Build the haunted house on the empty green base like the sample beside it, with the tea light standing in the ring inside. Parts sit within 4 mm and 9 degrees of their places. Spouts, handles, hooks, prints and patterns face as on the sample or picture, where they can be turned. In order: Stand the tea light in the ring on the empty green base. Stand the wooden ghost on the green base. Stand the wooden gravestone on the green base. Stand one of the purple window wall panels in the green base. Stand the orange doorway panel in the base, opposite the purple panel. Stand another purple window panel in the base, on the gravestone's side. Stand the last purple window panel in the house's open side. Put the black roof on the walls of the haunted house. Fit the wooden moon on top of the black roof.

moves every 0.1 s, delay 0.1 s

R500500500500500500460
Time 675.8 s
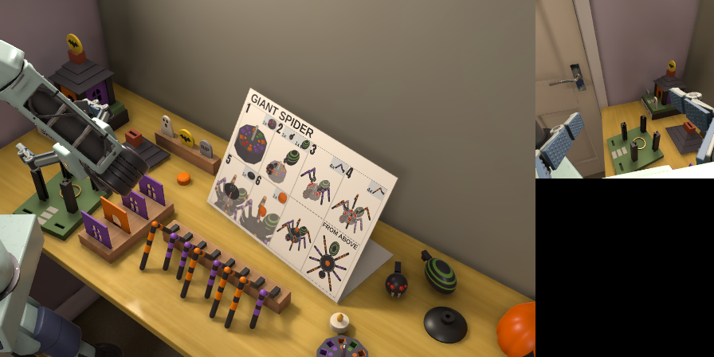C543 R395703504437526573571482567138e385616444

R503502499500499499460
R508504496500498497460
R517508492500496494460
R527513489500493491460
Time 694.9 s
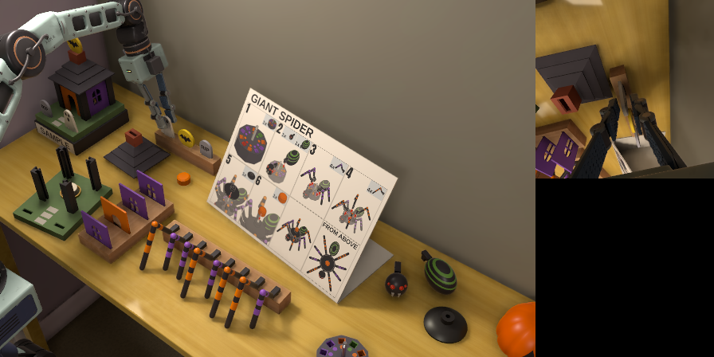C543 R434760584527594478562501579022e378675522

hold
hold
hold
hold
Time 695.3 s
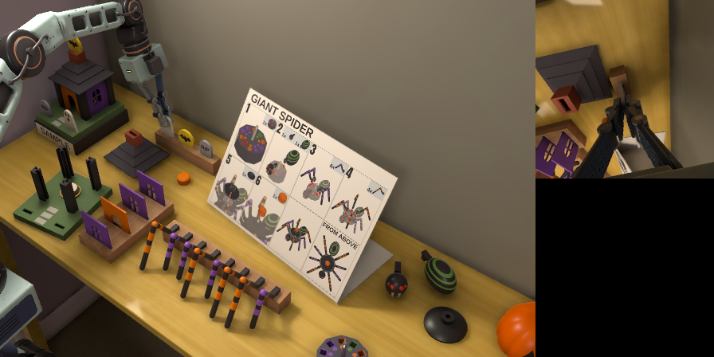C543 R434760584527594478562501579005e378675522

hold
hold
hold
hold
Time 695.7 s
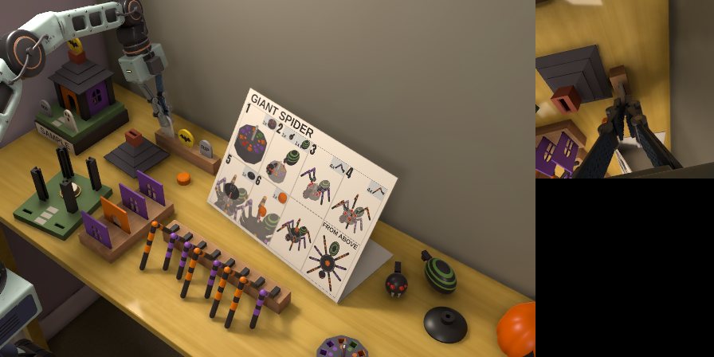C543 R434760584527594478562501579004e378675522

hold
Re505498498
hold
R501496500e507496497
R500491500
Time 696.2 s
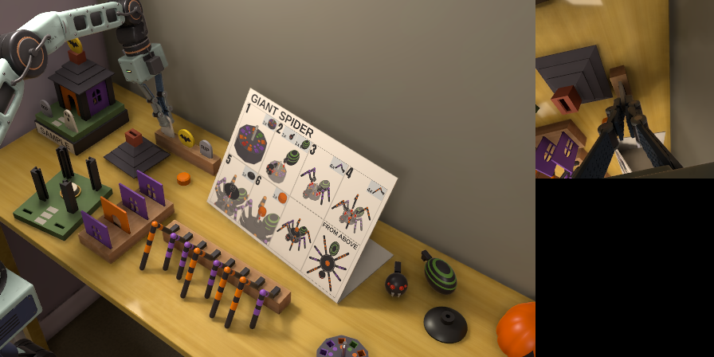C543 R434760584527594478562501579004e380674521

R500483500
R500475500
R498466497
R495458492
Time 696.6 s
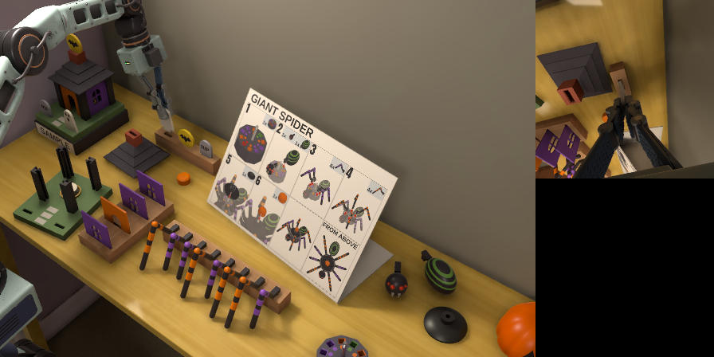C543 R434751584527594478562501579004e380669519

R487459483500499500500
R479471471500498500500
R473483462500498500500
R471494459500498500500
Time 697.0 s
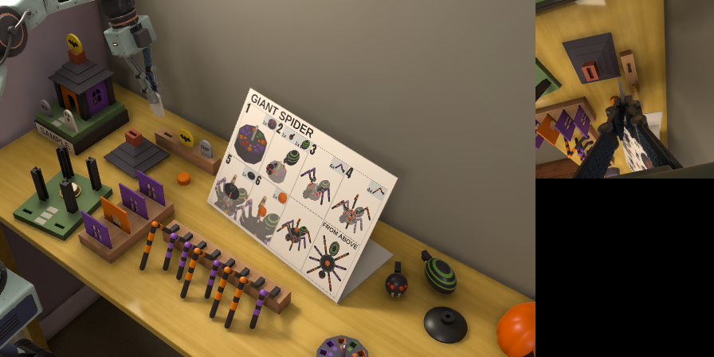C543 R427736574527594480560500580004e370649508

R471499458499498501500
R471500458499497501500
R470501457
R470500457499498500500
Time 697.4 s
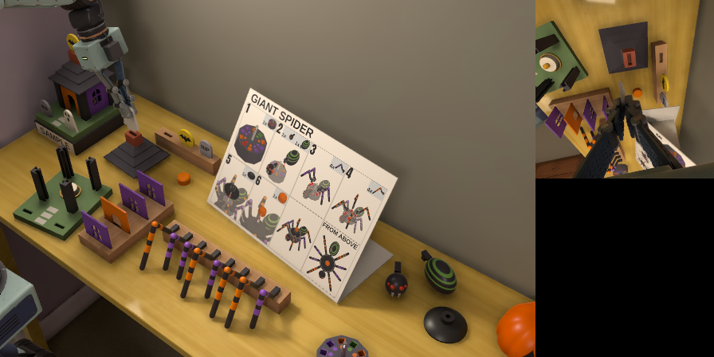C543 R414735555528594482556499583004e361633492

R470500458499497500500
R470500457499497501500
R470500457499498501500
R470500458499498501500
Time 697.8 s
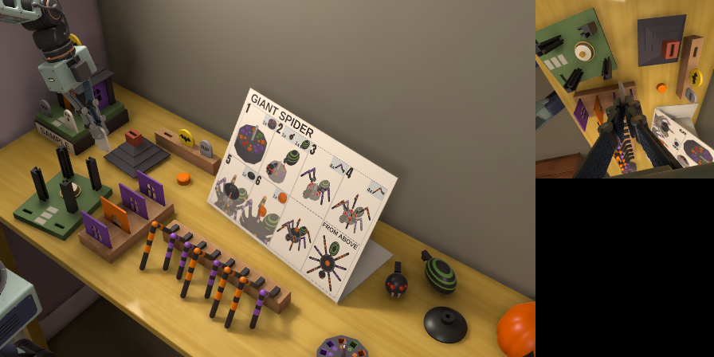C543 R399735534529594483552499585004e357623475

R470501458499498501500
R470501459499498501500
R472506462499498500500
R476514467499498500500
